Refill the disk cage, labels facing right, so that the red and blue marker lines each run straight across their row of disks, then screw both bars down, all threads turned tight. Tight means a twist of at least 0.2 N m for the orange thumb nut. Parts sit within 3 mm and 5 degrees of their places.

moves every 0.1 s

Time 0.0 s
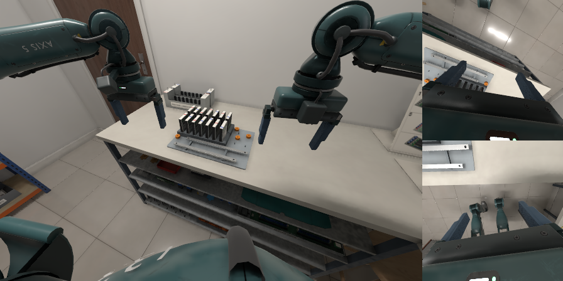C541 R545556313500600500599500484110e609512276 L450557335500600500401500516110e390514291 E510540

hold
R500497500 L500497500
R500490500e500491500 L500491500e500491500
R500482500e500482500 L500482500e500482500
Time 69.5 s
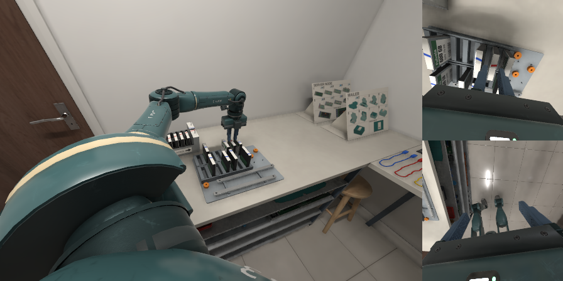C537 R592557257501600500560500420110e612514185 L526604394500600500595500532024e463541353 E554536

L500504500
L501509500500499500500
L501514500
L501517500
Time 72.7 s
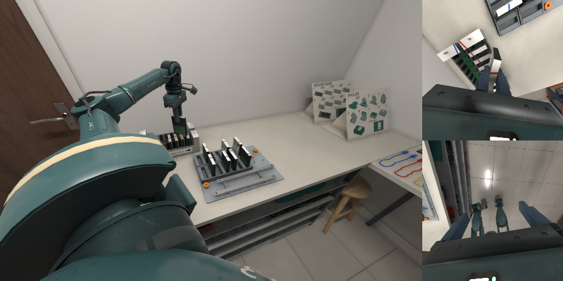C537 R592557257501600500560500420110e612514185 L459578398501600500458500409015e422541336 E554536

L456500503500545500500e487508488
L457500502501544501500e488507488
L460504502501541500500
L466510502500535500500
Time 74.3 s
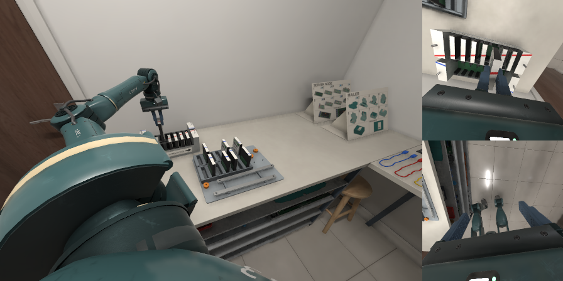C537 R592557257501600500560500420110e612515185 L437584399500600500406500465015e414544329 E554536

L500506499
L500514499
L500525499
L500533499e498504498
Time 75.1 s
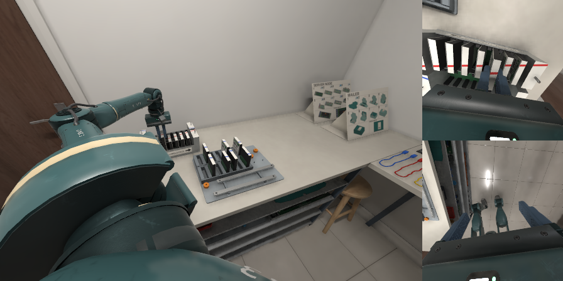C537 R592557257501600500560500420110e612515185 L437603399500600500406500465015e413545327 E554536

L500522500
L500515500
L500507500
L500502500
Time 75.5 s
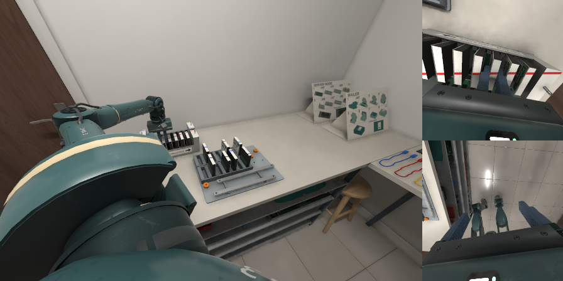C537 R592557257501600500560500420110e612515185 L437612399500600500406500465015e413545328 E554536

hold
hold
L500501499500500500510
L500501499500500500509
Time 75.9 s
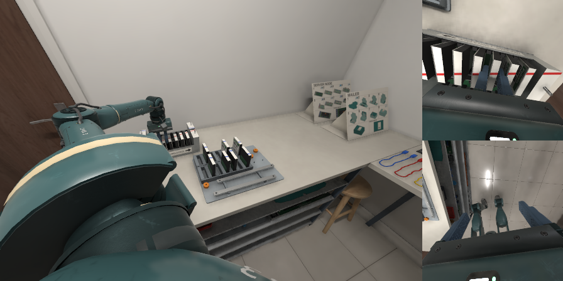C537 R592557257501600500560500420110e612515185 L437612399500600500406500465020e413545328 E554536

hold
hold
L500496500
L500490501
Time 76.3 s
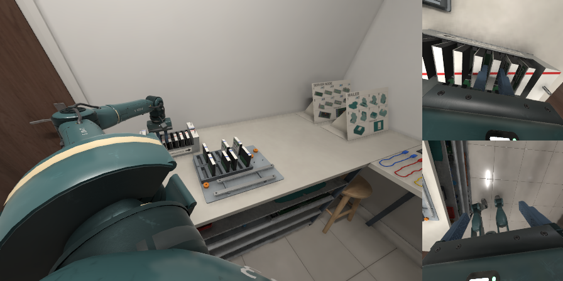C537 R592557257501600500560500420110e612515185 L437612399500600500406500465024e413545328 E554536

L500479500
L500468500e498503497
L500467500
L500475500
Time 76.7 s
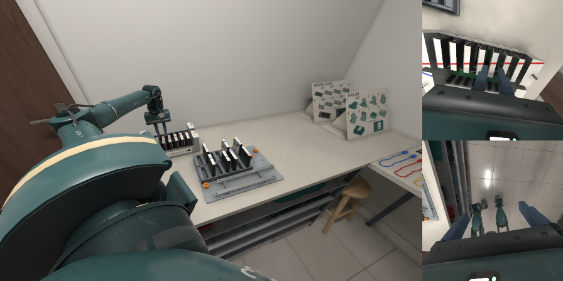C537 R592557257501600500560500420110e612515185 L437599399500600500406500465024e413546327 E554536

L500486500
L500495500
hold
L500500500
hold
B503502498
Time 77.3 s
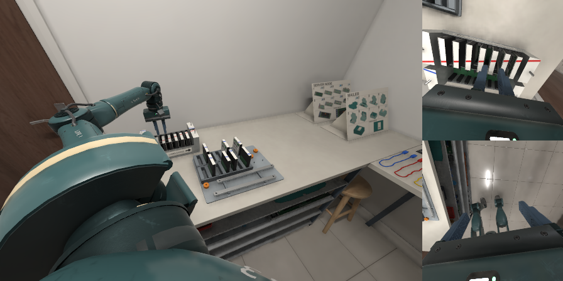C537 R592557257501600500560500420110e612515185 L437596399500600500406500465024e413545327 E554536

B509507493
B514511489
B513510490
hold
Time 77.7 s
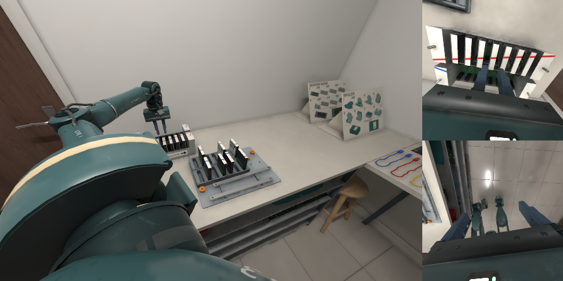C537 R592557257500600500560500420110e612515184 L437597399500600500406500465024e412545327 E554536

hold
hold
hold
hold
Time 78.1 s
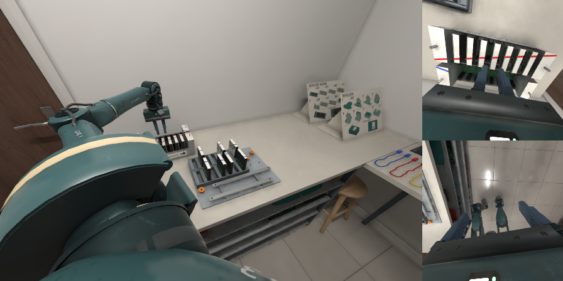C537 R592557257501600500560500420110e612515185 L437596399500600500406500465024e413545328 E554536

hold
hold
L508500499
L519500499
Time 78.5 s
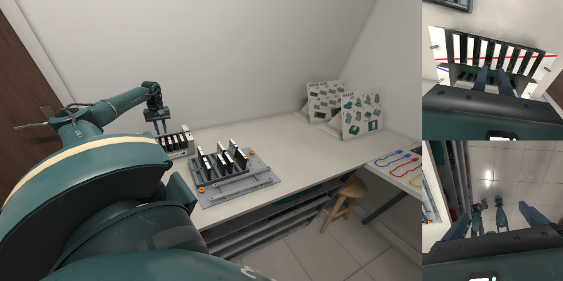C537 R592557257501600500560500420110e612515185 L438596399500600500406500465024e413545328 E554536

L534500498
L546500496
L555500496
L556500496
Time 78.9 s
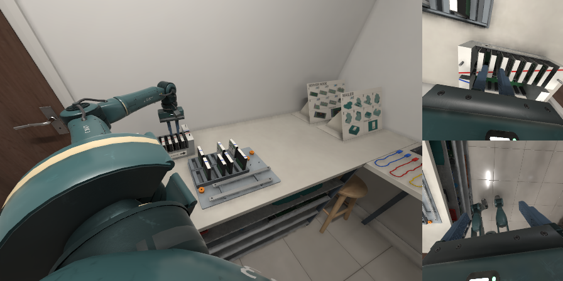C537 R592557257501600500560500420110e612515185 L457596398500600500406500465024e418543333 E554536

L555500495
L556500495
L556501496
L555501496
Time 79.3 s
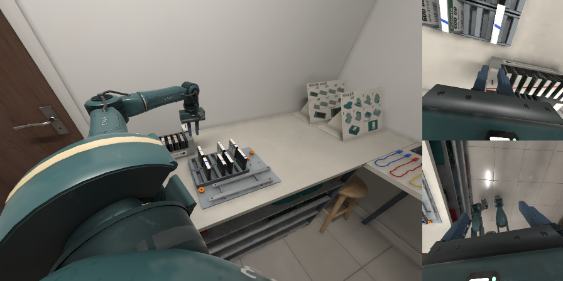C537 R592557257501600500560500420110e612515185 L481597396500600500406500465024e429541341 E554536

L556502496
L555503496e537493517
L555506496e540491515
L555508496e542495514
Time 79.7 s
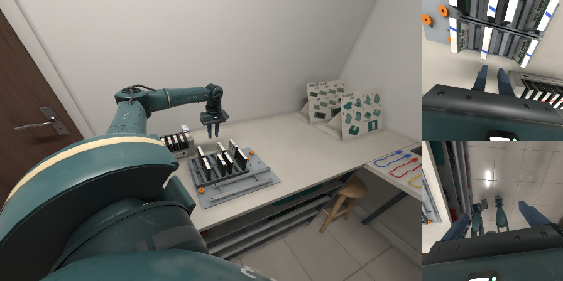C537 R592558257501600500560500420110e612515185 L505599394500600500406500465024e445538349 E554536

L553509496e543497511
L550511495e541500508
L537508497
L523505498
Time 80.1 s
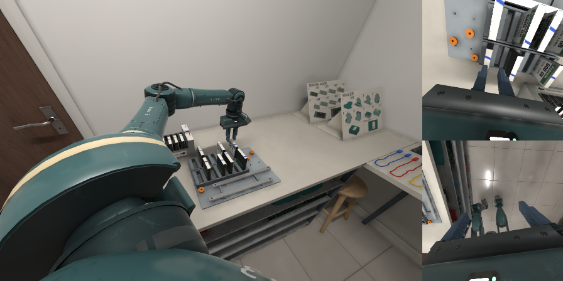C537 R592557257501600500560500420110e612515185 L526603392500600500406500465024e462537353 E554536

L511502500
hold
hold
hold
hold
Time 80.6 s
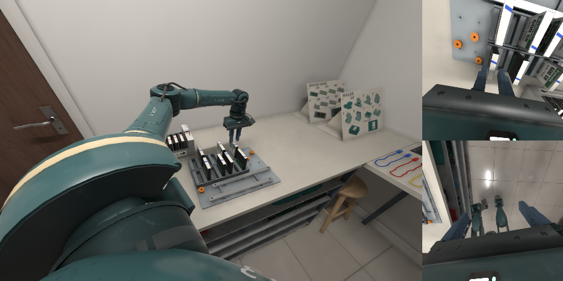C537 R592557257501600500560500420110e612515185 L529603392500600500406500465024e465538353 E554536

hold
L499500500
hold
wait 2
L500505500500499500500
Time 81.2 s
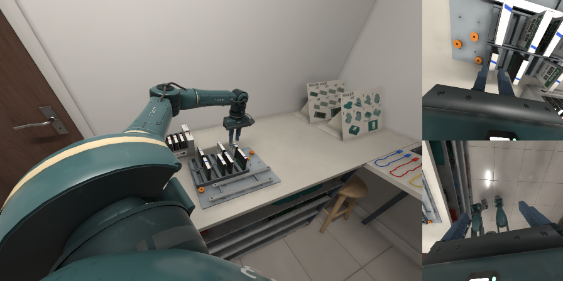C537 R592557257501600500560500420110e612515185 L528603392500600500406500465024e464538353 E554536

L500510501
L500515501
L500517501
L500516500
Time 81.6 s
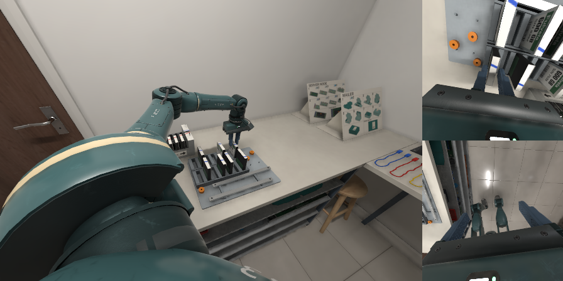C537 R592557257501600500560500420110e612515185 L528610392500600500406500465024e465540353 E554536

L500512500500500500477
L500506500
hold
hold
L500499500
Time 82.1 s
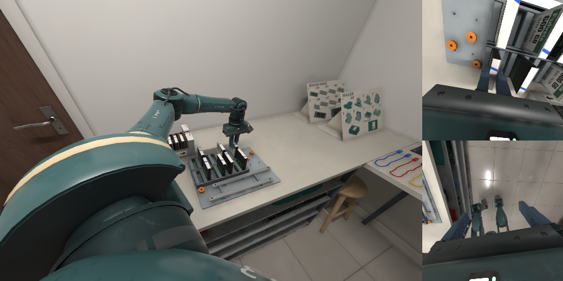C537 R592557257501600500560500420110e612515185 L528612392500600500406500465015e466541353 E554536

L500492500
L500481500
L500464500
L500451500
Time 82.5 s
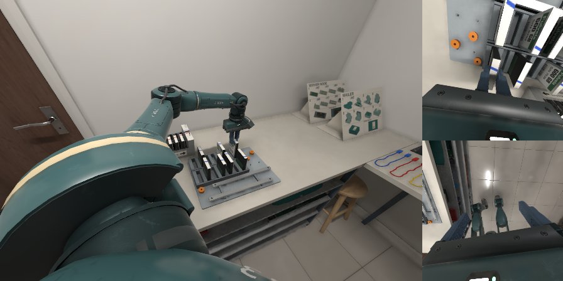C537 R592557257501600500560500420110e612515185 L528604392500600500406500465015e464538353 E554536

L501446499
L499448500500499500500e498481498
L490457501500492500500
L478470503500482500500
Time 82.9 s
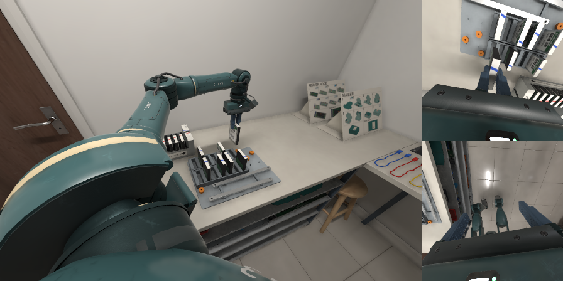C537 R592557257500600500560500420110e612515185 L527583393500600500408500460015e462531352 E554536

L462483507500470500500
L450492509500461500500
L445497509500457500500
L443499509499455500500
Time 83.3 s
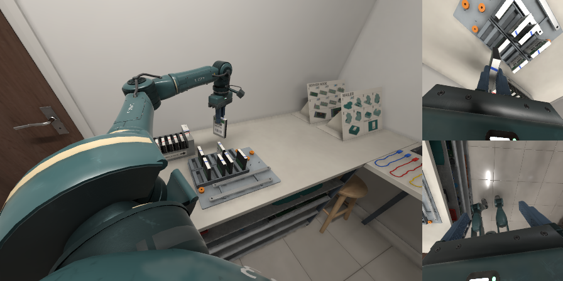C537 R592557257500600500560500420110e612515185 L507578396500600501442501419015e447533349 E554536

L444500509499455500500
L444500509500455501500
L444500509500455501500
L445499509500456500500
